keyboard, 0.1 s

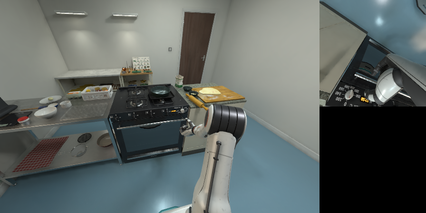R 241 664 769, -20 1 98, -18 98 -4, 35, tips 21 28 177, 21 105 178, 9 62 105, -14 57 94, -30 55 85. Base. Head -12 32. Camera 1452, 0 53 85, 100 0 0

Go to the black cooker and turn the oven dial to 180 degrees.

> d6 r7 w12 x1
